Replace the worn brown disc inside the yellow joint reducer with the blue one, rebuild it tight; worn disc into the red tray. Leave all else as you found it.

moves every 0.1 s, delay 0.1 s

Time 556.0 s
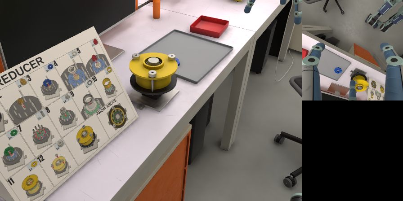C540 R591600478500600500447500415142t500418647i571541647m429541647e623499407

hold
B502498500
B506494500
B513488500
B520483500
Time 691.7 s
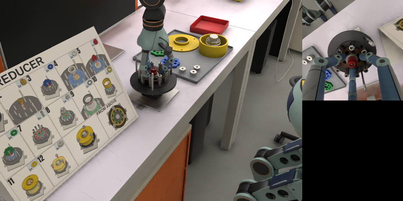C540 R501646466500600500400500504040t500472647i524514647m476514647e561521457

hold
R500501500
hold
hold
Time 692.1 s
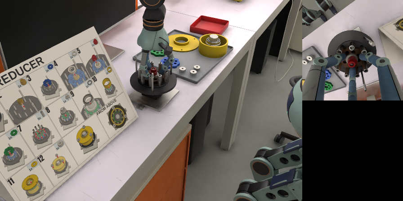C540 R501646466500600500400500504040t500472647i524514647m476514647e561521457

hold
hold
hold
R500501500
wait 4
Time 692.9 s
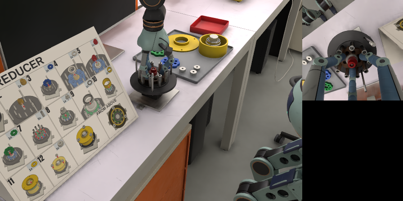C540 R501646466500600500400500504040t500472647i524514647m476514647e561521457

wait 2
Rt500505500i495498500m504498500
hold
R500501500t500505500i495497500m504498500
Rt500505500i495497500m504498500
R500500500t500505500i495497500m504498500
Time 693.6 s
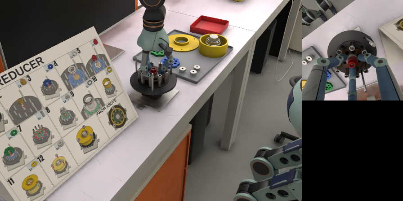C540 R501646466500600500400500504031t500477647i520512647m479512647e561521457

Rt500505500i495497500m504498500
Rt500505500i495497500m505498500
Rt500501499i497498498m502499499
Rt500504498i493496496m506497497
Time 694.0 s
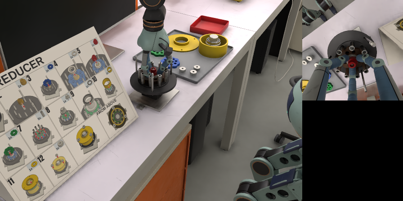C540 R501646466500600500400500504023t500481647i517510648m482510647e561521457

Rt500506497i492495495m507496496
hold
hold
R500495500i493496497
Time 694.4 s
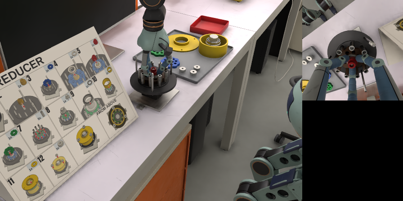C540 R501646466500600500400500504021t500482646i515509646m483509646e561521457

R500489500
R500481500
R500475501
R502469503500501500500
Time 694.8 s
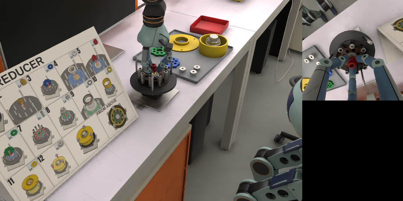C540 R501642466500600500400500504021t500482646i515509646m483509646e563518457

R506466506500503500500
R514475515500507500500
R522487525500510500500
R529496534499514499500
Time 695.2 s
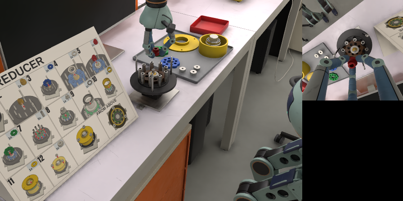C540 R506629471499600500401499511021t500482646i515509646m483509646e573510458

R533501538499516499500
R531504535500514500500
R526506529501512500500
R524515526501512499500
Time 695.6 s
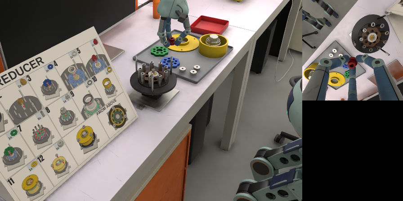C540 R517629484499600499404500529021t500482646i515509646m483509646e578508462

R525526528500512499500
R528534531500513500500
R530537534501514500500
R531537535501514500500
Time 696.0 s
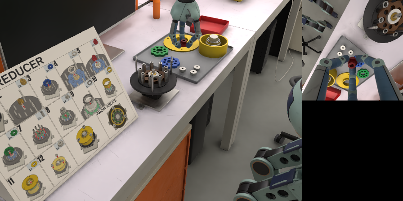C540 R528639497500600499412500547021t500482646i515509646m483509646e578510469

R530536533500514500500
R525533528500512500500
R519529521501509499500
R510526511501505500500
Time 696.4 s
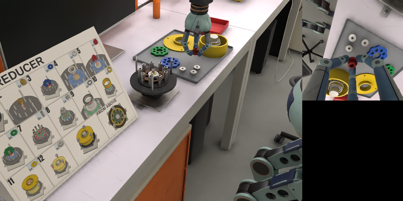C540 R542656512500600499424501565021t500482646i515509646m483509646e575520483

R504525504
R501520501
R500514500
R500507499
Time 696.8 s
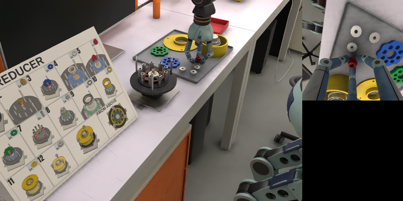C540 R543666514500600500426500567021t500482646i515509646m483509646e572526487

hold
hold
Rt500503499i497498499m503498499
Rt500499500i499500500m501500500
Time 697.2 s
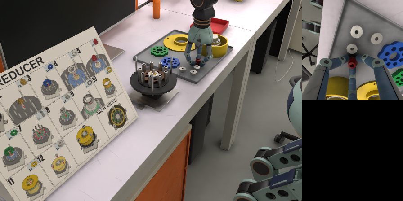C540 R543667514500600500426500567020t500482646i515509646m483509646e572526487

Rt500498500i502501500m498501500
Rt500496500i504502500m496502500
Rt500491500i509505500m492505500
Rt500490500i509505500
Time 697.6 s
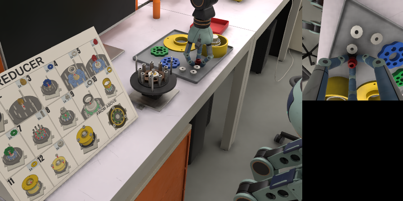C540 R543667514500600500426500567026t500479646i517510646m481511646e572526487

Rt500491500m496502500
Rt500494500m499501500
Rt500499500i501501500
Rt500503499i497498499m503499499
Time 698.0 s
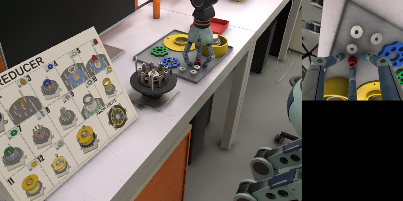C540 R543667514500600500426500567043t500469646i525514646m475514646e572526487

Rt500507499i492496498m507496498
hold
Rt500504499i494497498
R499494501t500497501i506503502m495503502
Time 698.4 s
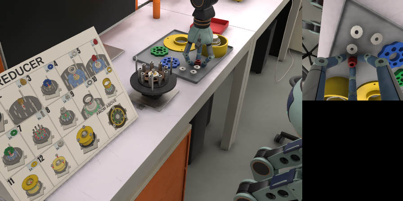C540 R543667514500600500426500567030t500475645i519511645m481511645e572526487

R499482501i507504502
R498472498500499500500t500496501
R495468493500497499500
R488467486500495499500
